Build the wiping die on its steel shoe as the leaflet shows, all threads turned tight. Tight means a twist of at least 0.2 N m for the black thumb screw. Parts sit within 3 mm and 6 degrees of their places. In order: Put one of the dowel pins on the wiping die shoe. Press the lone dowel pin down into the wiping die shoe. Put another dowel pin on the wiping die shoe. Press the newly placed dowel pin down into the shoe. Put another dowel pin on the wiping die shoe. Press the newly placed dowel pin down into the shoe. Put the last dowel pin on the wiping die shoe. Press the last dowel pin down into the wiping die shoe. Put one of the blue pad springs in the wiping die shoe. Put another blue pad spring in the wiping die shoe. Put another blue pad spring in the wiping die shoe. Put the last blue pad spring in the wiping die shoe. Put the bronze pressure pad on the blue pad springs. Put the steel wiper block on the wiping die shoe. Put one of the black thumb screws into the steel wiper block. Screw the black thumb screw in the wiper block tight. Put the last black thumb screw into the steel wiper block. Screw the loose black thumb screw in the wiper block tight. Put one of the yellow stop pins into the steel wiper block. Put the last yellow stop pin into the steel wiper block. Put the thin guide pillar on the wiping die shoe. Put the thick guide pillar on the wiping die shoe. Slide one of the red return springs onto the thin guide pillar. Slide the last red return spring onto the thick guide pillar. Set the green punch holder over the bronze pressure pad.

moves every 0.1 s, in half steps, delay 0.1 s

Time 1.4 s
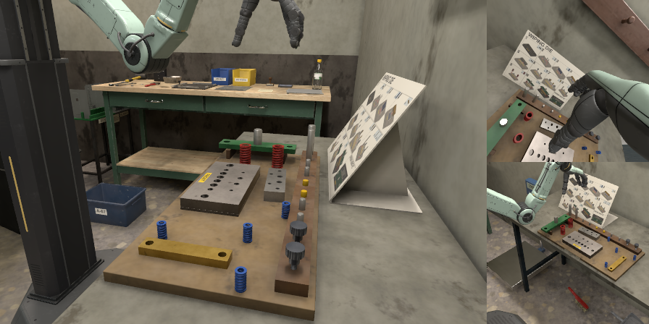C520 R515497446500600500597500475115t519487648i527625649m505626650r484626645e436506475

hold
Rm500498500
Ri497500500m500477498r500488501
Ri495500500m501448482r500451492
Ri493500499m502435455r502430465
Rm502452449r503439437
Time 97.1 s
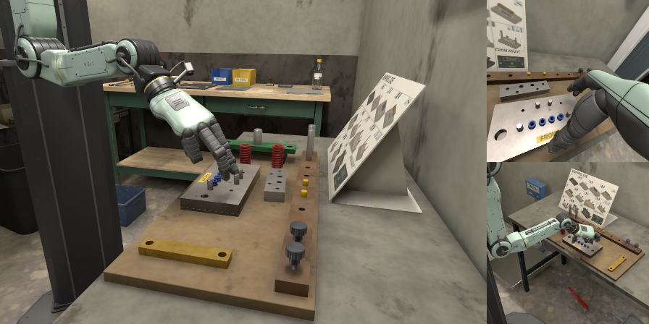C520 R486558408526595515561496421115t520487647i530625649m508625650r486549579e373509462

R498506472497514503500t500510501i500495501m500494500
R498506461496520506500t500512501i500492501m500491500
R499506454497522508500t499511500i500491500m500490500
R498508453497522508500t499511500i501495498m500489500
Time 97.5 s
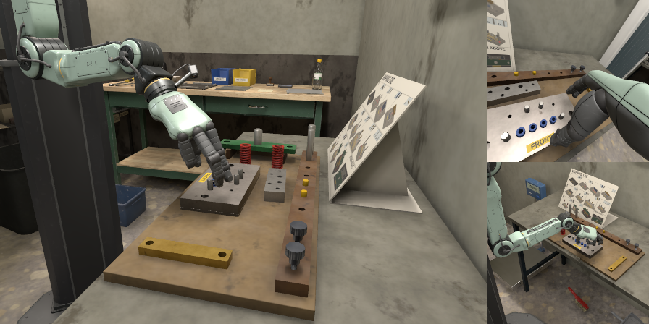C520 R485560401525596511552496415099t520498649i530615652m508618650r486549579e375509461

R497508455497522508500t500511500m500489500
R499506454497522508500t500511500i501497499m500489500
R496508453497522508500t500511500i500494500m500489500
R498508453497522508500t500511500i500490500m500489500
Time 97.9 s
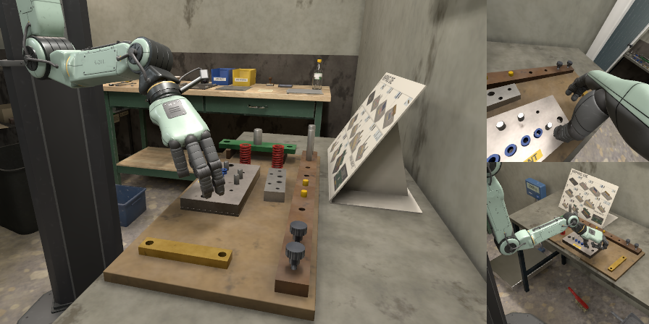C520 R484562391521598505537497407077t520511649i531610650m508604650r486549579e382509458

R498508453497524508500t500510500i500489500m500489500
R498506453497524508500t500509500i500489500m500489500
R498506453500522509500t500508500i500489500m500489500
R496508453500522509500t500506500i500489500m500495500
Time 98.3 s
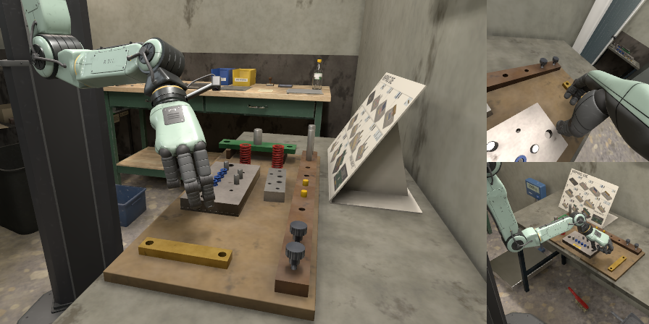C520 R484563380515599501520498402051t519523649i531597650m508590650r486549579e389508453

R496508453500522509500t500501500i500489500m500496500
R498508453500522509500t500502500i500495500m500498500
R500506452499522507500t500499500i500499500m500499500
R498508453499522507500t500505499i500499499m500497499r500500499
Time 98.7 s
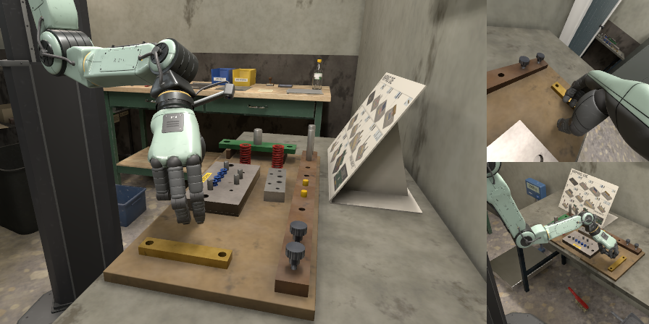C520 R483565369509600499503499400040t519527649i531586650m508585650r486549579e398506447

R496508453502522508500t500501500i500498500m500499500r500500501
R499506454502522508500t500502500m500499500r500499500
R499506454502522508500t500505500i499497500m500498500r500500498
R498506461501518506500t500499500i500499500m500501500r501500500
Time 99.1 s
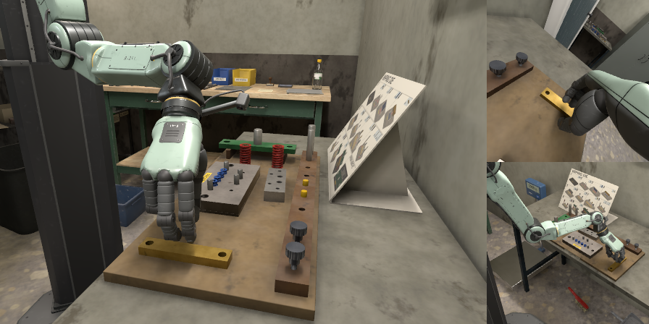C520 R482567359503600499486500401036t519529649i531584650m508584650r486548580e408502439

R499504470500514504500r500500501
R500502485
R500500496501502502500
R498500501
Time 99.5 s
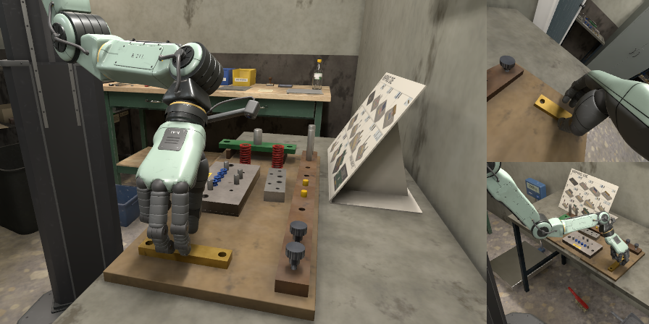C520 R482568353500600500478500403037t519528649i531583650m508584650r487548580e415498434

hold
R500502500
R497510503
R495520504t500502500i500498500m500499500
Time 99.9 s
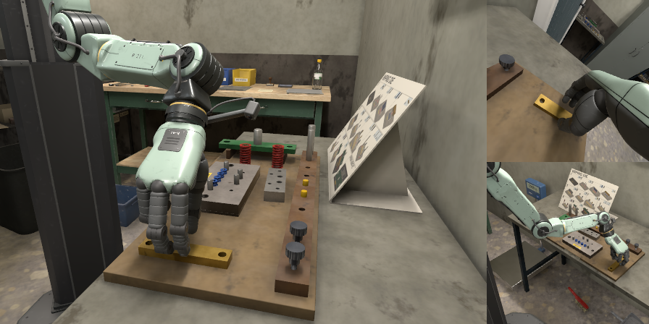C520 R481569354500600500478500403037t519528649i531583650m508585650r486548580e415498433

R497526503t500505500i500495500m500495500
R501524502
R500514500t500504500i500495500m500495500
Rt500504500i499500500m501500500
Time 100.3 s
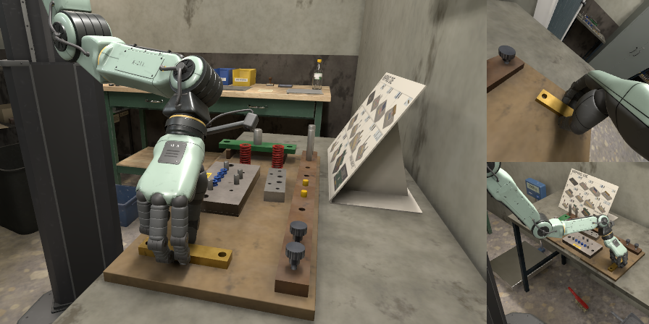C520 R481574354500600500478500403029t519532649i531580650m508581650r486548580e415497433

Rm500501500
Rt500499500i500498500m500499500
Rt501508498i500492498m499494498r500500498
Rt502517495i499488497m499490497r500500496
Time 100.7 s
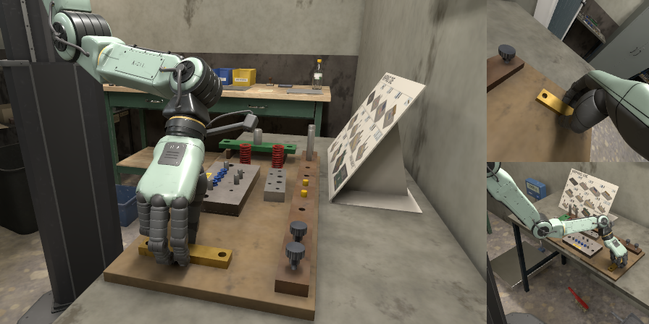C520 R481574354500600500478500403028t520534649i531580650m508581650r486548580e415497433

Rt502524492i498486496m499488495
R500494500m500490496r500500496
R501484502t502524492m500489496r500500497
R503464512499492498500r500500497
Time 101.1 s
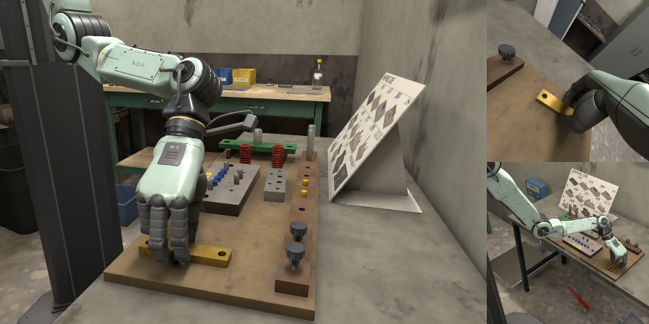C520 R481573354500600501478500403024t519535648i531578650m508578649r486548575e415498433

R504450527499482498500r500501497
R503456540498472501500r500501497
R507472548500466500500
R506486550500464500500r500501497
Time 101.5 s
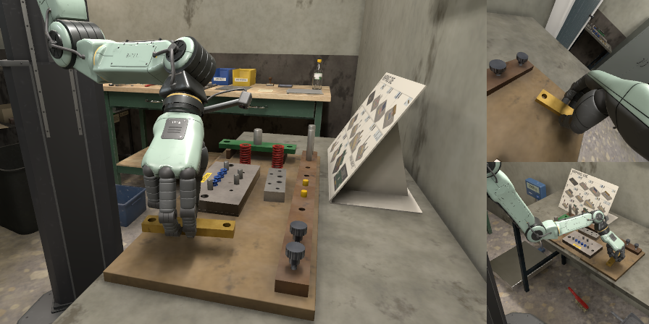C520 R482565361500600500494500400024t519536648i531578650m508578649r486549571e409501439

R507490549500462500500
R506492552500462500500
R506490552502464499500r500501498
R505490553502464499500
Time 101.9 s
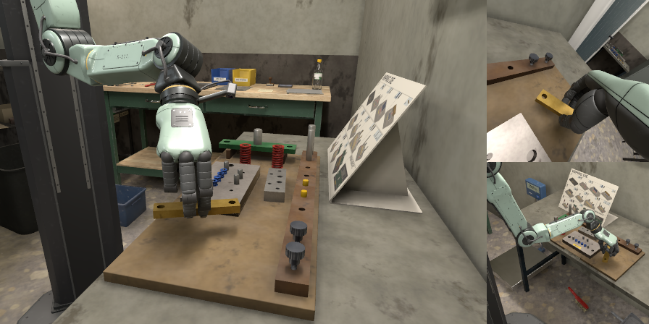C520 R483563372500600499522500403024t519536648i531578650m508578649r486550569e400505446

R506490550500464500500
R506492550500464500500
R508490551502464499500
R506490550502464499500
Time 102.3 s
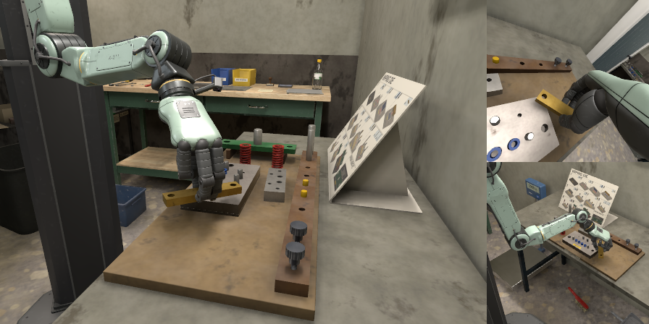C520 R485562384499600499549500413024t519536648i531578650m508578649r486551567e393507451

R506490550502464499500
R506490552502464499500
R508488551500464500500
R506490550500464500500
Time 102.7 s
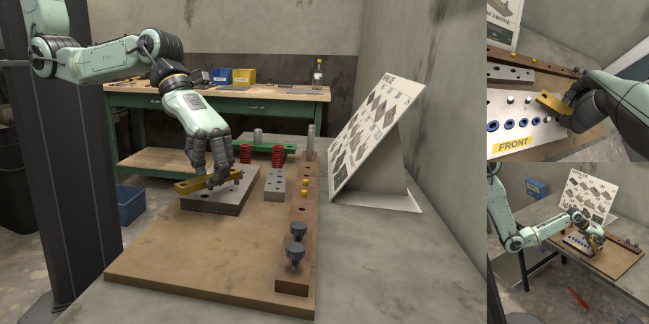C520 R486560395500600499571500430024t519536648i531578650m508578649r486551567e387508455

R506490550502464499500
R506490550502464499500
R506490552502462499500
R506490552502462499500
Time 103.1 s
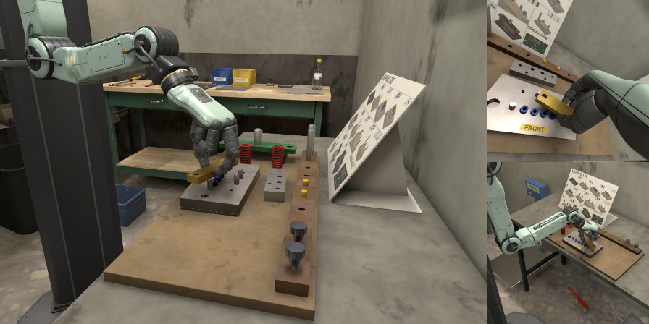C520 R488558407500600499588500452024t519536648i531578650m508578649r486551567e384509457

R507492549502466499500
R505504540500472500500
R502514528500480500500
R500510515503490501500
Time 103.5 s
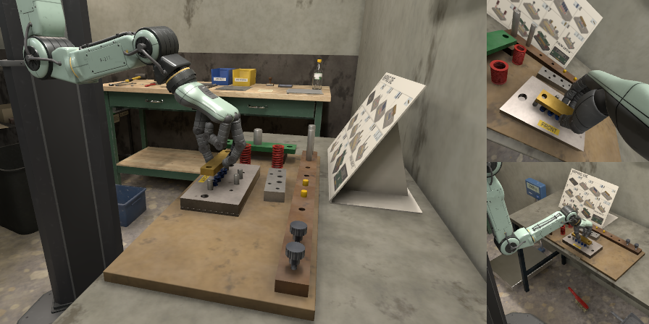C520 R489559416500600499597500475024t519536648i531578650m508578649r486551567e382509458

R500502504
hold
hold
R497498499
R497502499499502498500
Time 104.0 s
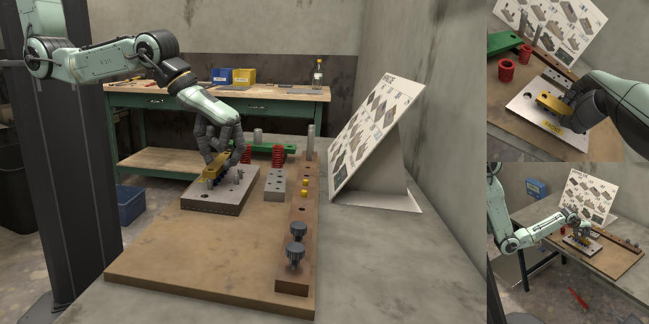C520 R489560418500600500597500478024t519536648i531578650m508578649r486551567e382509458

R499504498499504498500
R499504498
R499504498499502498500
R498508501
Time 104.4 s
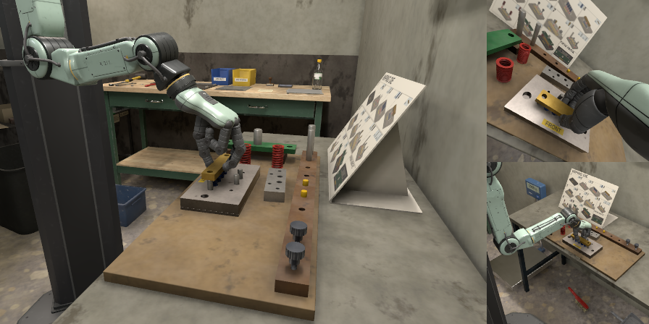C520 R489561417501600499597499476024t519536648i531578650m508578649r486551567e381509458

R498512501
R500514500
R502508499
hold
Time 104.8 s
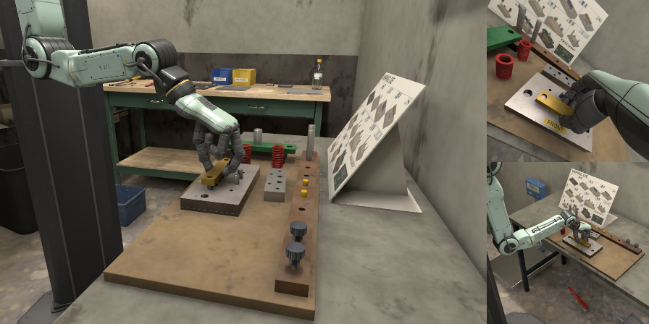C520 R489564417501600499597499475024t519536648i531578650m508578649r486551567e381509459

hold
R499500498t502518495i499490497m499492497r500501500
Rt501506499i500497499m500497499r500501500
Rt500499500i500501500m500501500r500499500
Rr500499500
Ri500501500m500501500
Rt500500499i500501500m500501500
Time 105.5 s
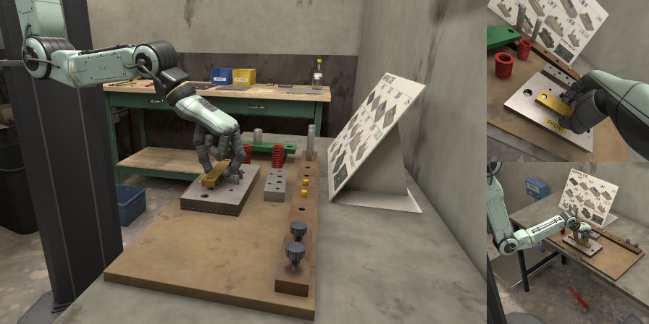C520 R489565417501600499597499475027t519533648i531579650m508580650r486551567e381509458

Rt500498500i500503500m500503500
Rt500496500i500504500m500504500
Rm500503500
Rm500501500r500500501
Rm500501500
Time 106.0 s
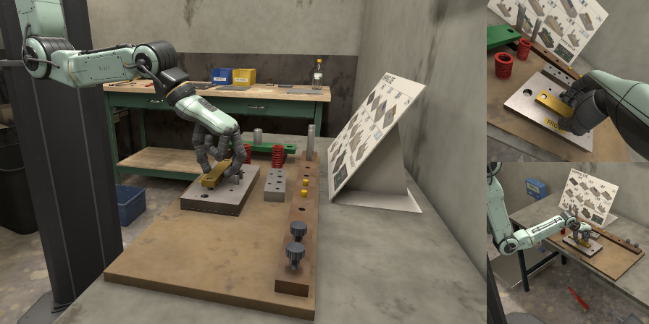C520 R489565417501600499597499475035t519529648i531583650m508583649r486551568e381509458

hold
R500496500
R500476500
R500460500r500499504
R500470500r500499506
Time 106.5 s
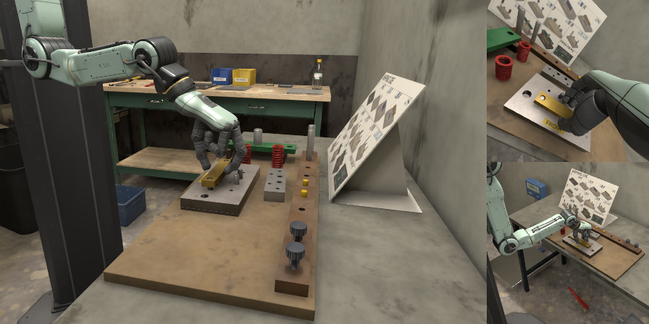C520 R489560417501600499597499475035t519529648i531583650m508583649r486550569e381509458

Rr500499507
Rr500499506
Rr500499505
Ri500501500
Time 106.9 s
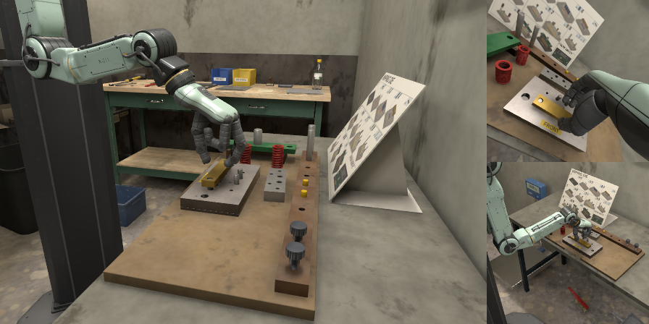C520 R489559417501600499597499475035t519529648i531583650m508583649r487549577e381509458

Rt500491502i500512500m500505501r500500503
Rt498468501i499530497m500525499r499503518
Rt499446492i498557485m499546493r497531548
Rt500443482i496553481m497560481r495581551
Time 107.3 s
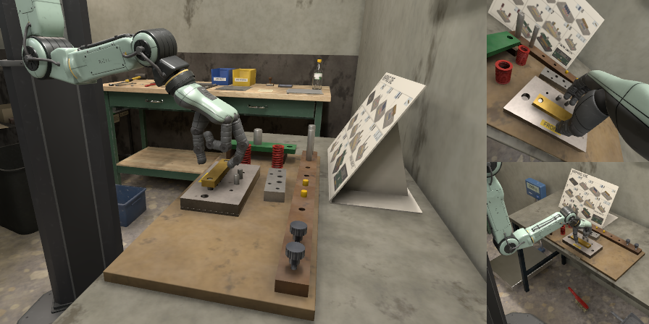C520 R489559417501600499597499475071t518510650i531604649m508598650r486549589e381509458

Rt499458479i497541479m497544482r497601525
Rt498478483r501571500
Rt501492491m499512491r502535487
Rt502496495r501513492
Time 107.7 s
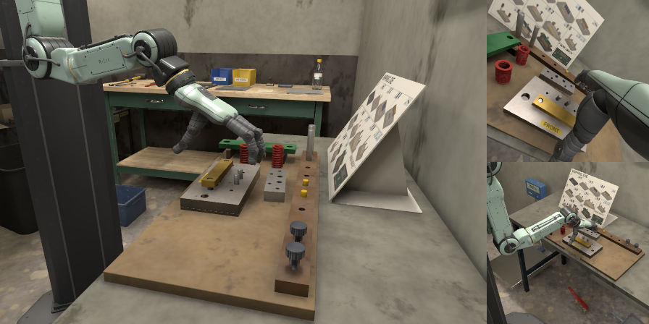C520 R489559417501600499597499475115t517459629i527654627m505650631r483646628e381509458

Rr500508495
R503500501t501502501i500498502m500498503r500500501
R509500500500510500500t500505504i500495505m500495505r500496505
R516502501500520500500i500495505m500495505
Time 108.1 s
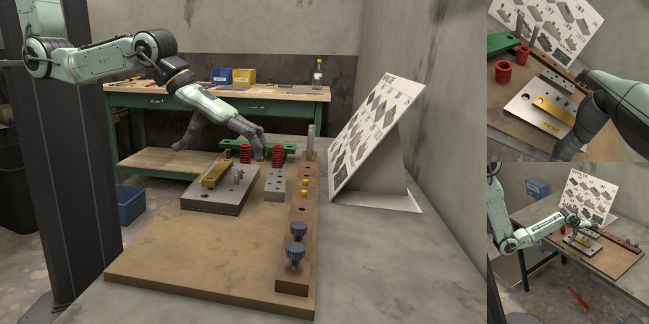C520 R489559417501600499597499474115t519457627i527654627m505655628r484655624e381509458

R526506503500528500500t500505505i500495505m500494505r500495505
R530506504500534500500t500504505i500494505m500495505r500494505
R532506503500536500500t500504505m500495504
R534506502500538500500i500498501m500499500
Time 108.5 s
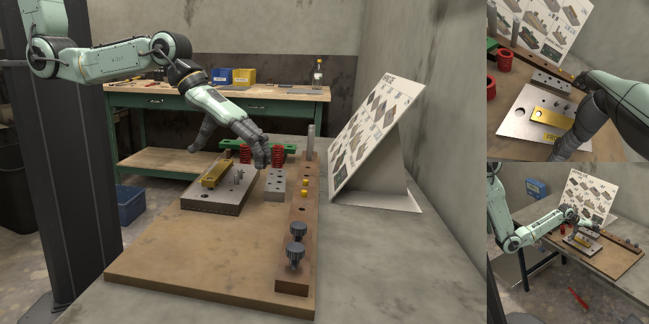C520 R495560418501600499588499453115t519464633i527647634m505648635r484648630e385509458

R532506503500538500500t500507503i500495502m500497500
R532504503500536500500t500501500i500500501m500500501
R532506503500536500500t500502500i500498501m500499501
R532506503500536500500t500508504i500495502m500497501
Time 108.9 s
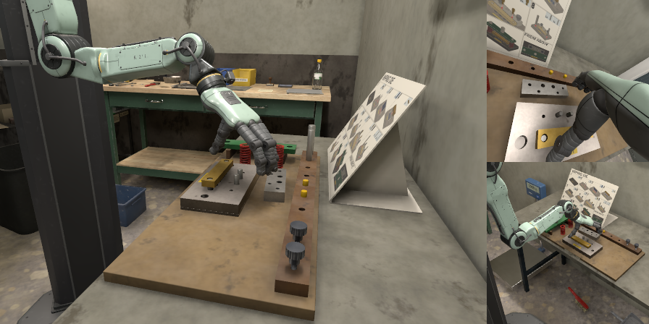C520 R503562418500600500568500427115t519468635i527644636m505646636r484646632e395507456

R532506503500536500500t500497499i500501499m500500499
R532506503500538500500t500498499i500501500m500500501
R531506501500538500500t500502501i500498501m500499501
R532506503500536500500t501512506i500491504m500495502
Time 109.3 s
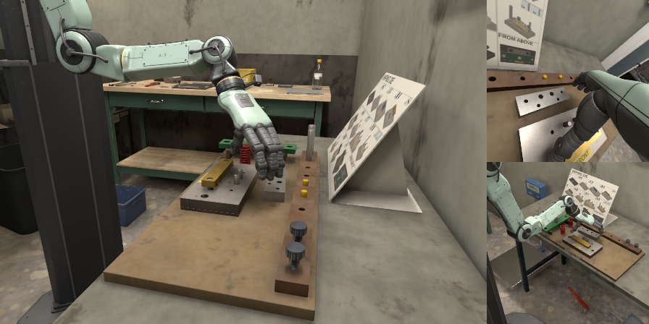C520 R510563419500600500544500410115t519468636i527643637m505645637r484646632e408504456

R532506503500536500500i500493503
R532504503500536500500t500493496i500506497m500503499
R532504503500536500500i500509496
R532506503500536500500
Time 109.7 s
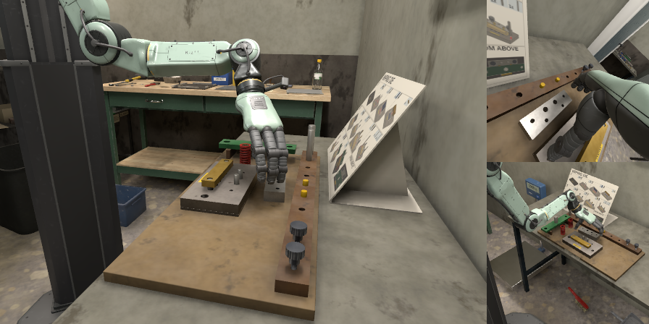C520 R517564419500600500521500402115t519474639i527641637m505643637r484646632e419500456

R532506503500536500500
R531508501500536500500
R527516501500530500500
R518522501500520500500
